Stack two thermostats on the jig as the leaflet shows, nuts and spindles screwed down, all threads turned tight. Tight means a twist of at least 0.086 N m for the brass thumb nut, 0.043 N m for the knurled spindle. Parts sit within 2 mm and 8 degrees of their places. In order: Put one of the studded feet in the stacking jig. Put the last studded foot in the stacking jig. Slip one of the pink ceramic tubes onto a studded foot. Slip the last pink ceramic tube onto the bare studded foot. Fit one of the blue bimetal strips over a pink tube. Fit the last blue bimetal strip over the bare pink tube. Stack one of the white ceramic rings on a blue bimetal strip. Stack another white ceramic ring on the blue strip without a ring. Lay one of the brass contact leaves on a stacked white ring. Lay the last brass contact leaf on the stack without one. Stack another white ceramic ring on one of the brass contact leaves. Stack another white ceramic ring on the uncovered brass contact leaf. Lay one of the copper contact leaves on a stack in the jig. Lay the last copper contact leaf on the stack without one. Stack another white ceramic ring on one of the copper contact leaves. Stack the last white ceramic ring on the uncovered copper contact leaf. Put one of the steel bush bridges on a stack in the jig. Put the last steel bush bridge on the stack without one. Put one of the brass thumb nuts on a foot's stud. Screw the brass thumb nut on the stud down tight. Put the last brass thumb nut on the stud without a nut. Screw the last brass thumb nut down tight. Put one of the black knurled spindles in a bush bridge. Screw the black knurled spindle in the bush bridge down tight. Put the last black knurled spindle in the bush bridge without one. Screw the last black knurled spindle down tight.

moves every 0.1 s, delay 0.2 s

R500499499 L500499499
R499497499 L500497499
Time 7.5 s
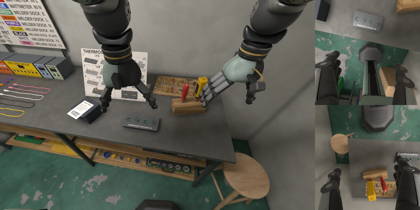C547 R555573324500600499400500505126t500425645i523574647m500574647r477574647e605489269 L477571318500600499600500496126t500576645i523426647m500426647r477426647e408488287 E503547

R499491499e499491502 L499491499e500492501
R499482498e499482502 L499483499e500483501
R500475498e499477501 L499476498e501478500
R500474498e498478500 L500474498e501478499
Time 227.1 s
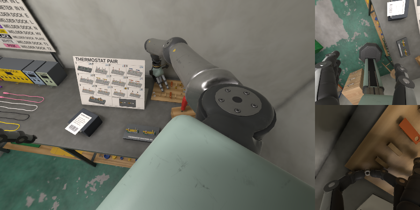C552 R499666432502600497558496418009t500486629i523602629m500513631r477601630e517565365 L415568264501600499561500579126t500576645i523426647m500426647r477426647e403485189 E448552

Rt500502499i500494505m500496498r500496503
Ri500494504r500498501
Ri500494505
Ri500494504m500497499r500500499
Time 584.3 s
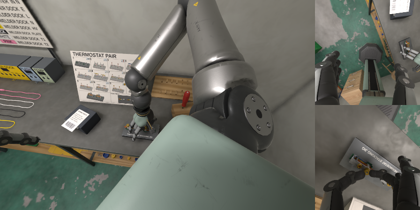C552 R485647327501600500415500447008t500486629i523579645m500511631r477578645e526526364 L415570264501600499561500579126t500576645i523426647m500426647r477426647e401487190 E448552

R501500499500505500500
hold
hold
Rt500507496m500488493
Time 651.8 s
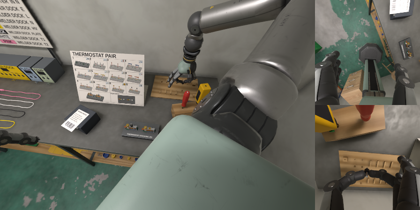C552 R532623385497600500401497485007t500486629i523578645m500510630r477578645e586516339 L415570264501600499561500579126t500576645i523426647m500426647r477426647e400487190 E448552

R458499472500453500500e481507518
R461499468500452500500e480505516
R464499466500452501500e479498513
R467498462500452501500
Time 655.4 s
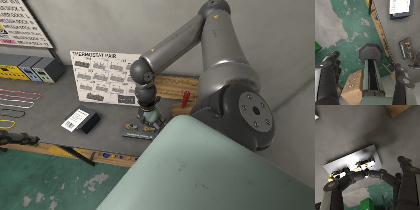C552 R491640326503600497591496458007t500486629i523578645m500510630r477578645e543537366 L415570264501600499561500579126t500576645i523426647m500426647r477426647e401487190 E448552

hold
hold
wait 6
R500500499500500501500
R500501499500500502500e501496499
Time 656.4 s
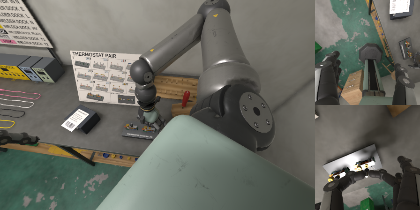C552 R491640326503600497590496458007t500486629i523578645m500510630r477578645e542536366 L415570264501600499561500579126t500576645i523426647m500426647r477426647e401487190 E448552

Re500494499
R500500498500500502500
Re501496499
R500500499501500502500
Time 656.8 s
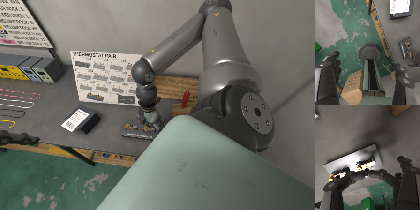C552 R491641326501600497591497458007t500486629i523578645m500510630r477578645e543535366 L415570264501600499561500579126t500576645i523426647m500426647r477426647e401487190 E448552

R500501499e499495500
R501501498500500502500e500496498
R500500498m500495498r500499500e505504500
R500500499500500502500e510515501
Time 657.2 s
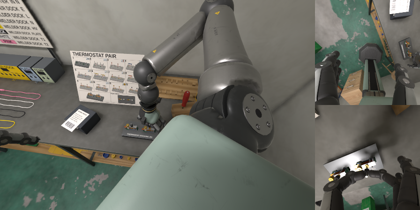C552 R490641326499600497591500458007t500486629i523578645m500510630r477578645e544534365 L415570264501600499561500579126t500576645i523426647m500426647r477426647e401487190 E448552

Re508515501
R501500500
R500502499501500501500
R500503498
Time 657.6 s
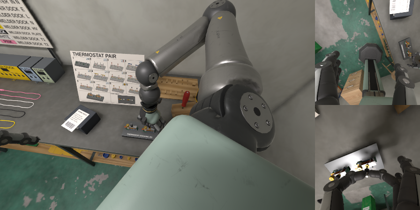C552 R490642326496600497591502458007t500486629i523578645m500510631r477577645e547538366 L415570264501600499561500579126t500576645i523426647m500426647r477426647e400487190 E448552

R500505498
R500505498
R501505499e498499501
R501505499e497497501
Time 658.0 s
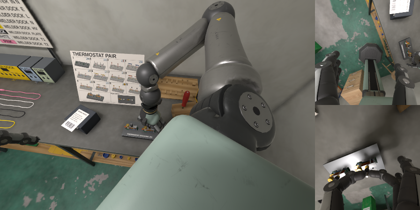C552 R490644326496600498591503458007t500486629i523578645m500510631r477577645e547539366 L415570264501600499561500579126t500576645i523426647m500426647r477426647e401487190 E448552

R500504499e496496501
R500499499e501500501
hold
hold
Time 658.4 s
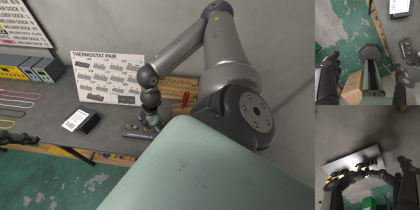C552 R490645326495600498591503458007t500486629i523578645m500510630r477577645e546538366 L415570264501600499561500579126t500576645i523426647m500426647r477426647e401487190 E448552

hold
hold
hold
R499499498501500498500
R499499498503500496500e472488501
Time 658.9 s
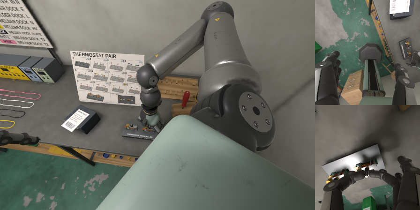C552 R490645326495600497591503458007t500486629i523578645m500510631r477577645e546539366 L415570264501600499561500579126t500576645i523426647m500426647r477426647e401487190 E448552

hold
R499499498501500499500
hold
hold
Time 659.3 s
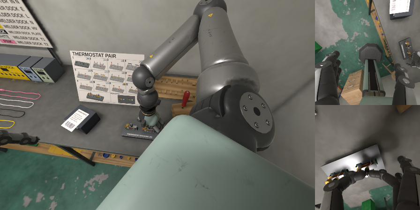C552 R490645326499600500591501458007t500486629i523578645m500510631r477577645e540535366 L415570264501600499561500579126t500576645i523426647m500426647r477426647e401487190 E448552

R500500499500506500500t500505497m500493497r500501500e496494500
R500500499500513500500t500507496i500501500m500489495r500502499e491488498
R500499499500521500500m500489494r500501500e489481497
R500499498499529500500i500499500e484476494
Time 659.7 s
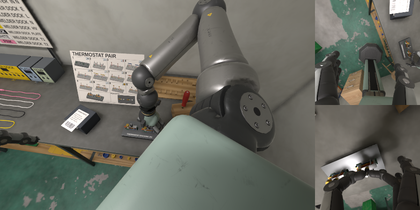C552 R490645326499600500589501455007t500486629i523578645m500510631r477578645e538534366 L415570264501600499561500579126t500576645i523426647m500426647r477426647e401487190 E448552

R500500499499539500500t500508495r500499500e482475493
R500500499500546500500
R499500499500549500500
R499500499499550501500
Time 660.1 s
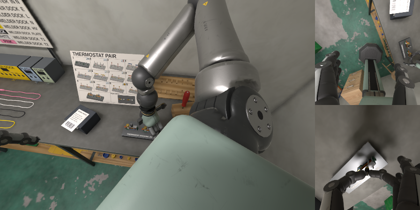C552 R490645326500600500561500421006t500486629i523577645m500510631r477578645e533525364 L415570264501600499561500579126t500576645i523426647m500426647r477426647e401487190 E448552

R500500499499551501500
R500500499499551500500
R500500499500549500500
R500500499500550500500
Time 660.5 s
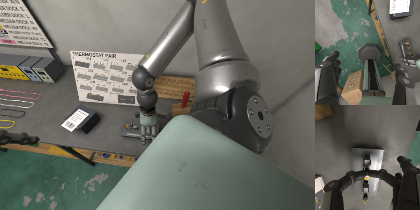C552 R490645326499600500490500400006t500486629i523577645m500510631r477577645e532524364 L415570264501600499561500579126t500576645i523426647m500426647r477426647e401487190 E448552

R500500499499550500500e502505502
R500500499499548500500e496496499
R500500499500534501500
R500499499500517500500
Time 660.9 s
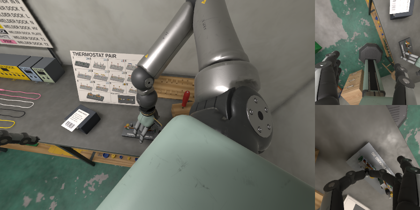C552 R490645326500600500426500433006t500486629i523577645m500510631r477577645e533525364 L415570264501600499561500579126t500576645i523426647m500426647r477426647e401487190 E448552

R500499499500506500500
R500500499500502500500
hold
hold
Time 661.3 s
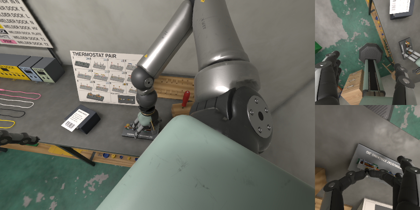C552 R490645326500600500408500461006t500486629i523577645m500510631r477577645e531523364 L415570264501600499561500579126t500576645i523426647m500426647r477426647e401487190 E448552

R501500499500499500500t500504498m500494497
Rt500500499m500499500
R500501499500498500500t500499500m500501500
R500501499500495500500
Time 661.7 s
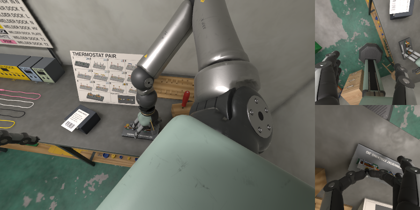C552 R490645326500600500408500461006t500486629i523577645m500510631r477577645e531524364 L415570264501600499561500579126t500576645i523426647m500426647r477426647e401487190 E448552

R501500499500490500500t500499500m500502500
R501500499500482500500t500498500i500502499m500503500r500502499
R501500499501468500500t500495500i500503499m500506500r500503499
R500499499501455500500i500503499r500503499
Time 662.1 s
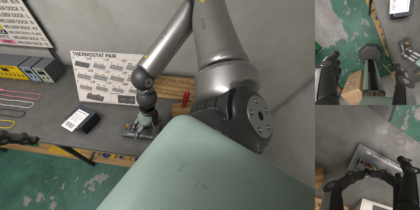C552 R490645326500600500411500454008t500485628i523577645m500511631r477577645e531524364 L415570264501600499561500579126t500576645i523426647m500426647r477426647e401487190 E448552

R500499498501448500500t500498500i500511494r500511494
R501499499501447500500i500516490m500501500r500514492
R501499499501448500500i500516490r500513492
R501499499501448500500i500512492r500511492
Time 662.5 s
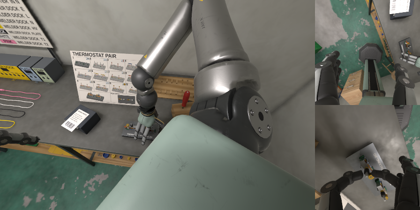C552 R490645326500600500454500411018t500481628i523582643m500517631r477583643e530522363 L415570264501600499561500579126t500576645i523426647m500426647r477426647e401487190 E448552

R501499499501447499500i500508494r500509493
R500499499501448499500
R500499499501447500500r500504497
R501500499500447500500i500502499r500502498e501500500
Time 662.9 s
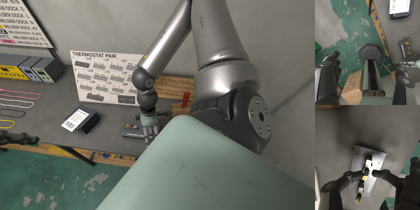C552 R490645326500600500530500405018t500482628i523600632m500517631r477598633e529521362 L415570264501600499561500579126t500576645i523426647m500426647r477426647e401487190 E448552

R501500499500447500500
R501499500501448500500
R500499500501447500500
R500499499501447500500
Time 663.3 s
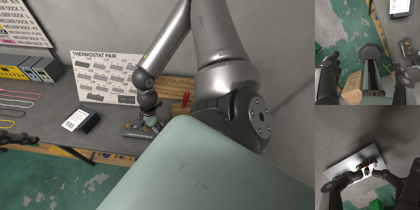C552 R490645326500600499589500455018t500482628i523603629m500517631r477602630e529520362 L415570264501600499561500579126t500576645i523426647m500426647r477426647e401487190 E448552

R500499499501447500500i500502498e499500500
R501499499501448500500
R501500499501448500500
R500499499501447499500
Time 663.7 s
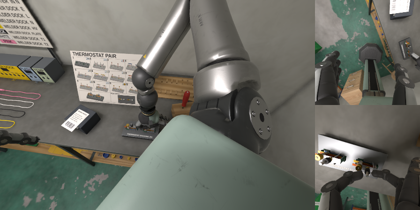C552 R490645326500600500594500533018t500482628i523601631m500517631r477602629e528519362 L415570264501600499561500579126t500576645i523426647m500426647r477426647e401487190 E448552

R500499499501448499500
R500499499500449500500
R500499499500448500500
R500499499501451500500
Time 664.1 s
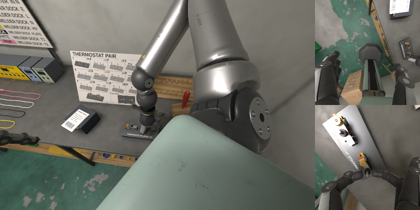C552 R490645326500600500543500590018t500482628i523601631m500517631r477602629e526517361 L415570264501600499561500579126t500576645i523426647m500426647r477426647e401487190 E448552

R500499499501465500500
R500499499500483500500
R500499499500493500500
hold
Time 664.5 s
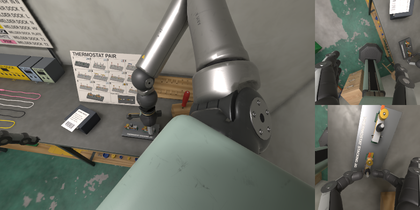C552 R490645326500600500477500597018t500482628i523601631m500517631r477602629e525516360 L415570264501600499561500579126t500576645i523426647m500426647r477426647e401487190 E448552

hold
R501500499500501500500t500503501i500502498m500496500
R501500499500502500500t500505501m500495500
R500499499500505500500t500505500m500495500
R500499499500511500500t500504500m500495500
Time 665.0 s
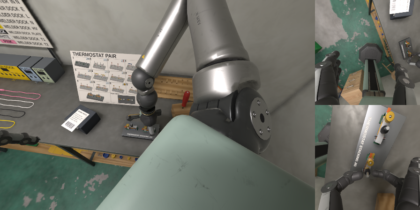C552 R490645326500600500472500596016t500482629i523601631m500516631r477602629e525516360 L415570264501600499561500579126t500576645i523426647m500426647r477426647e401487190 E448552

R501499499500528500500t500504500m500495500
R501499499500545500500t500500499i500502498m500497498
R501500499500552500500t500501498i500500499m500494496r500498502e503506503
R501500499499553501500i500499501r500496503
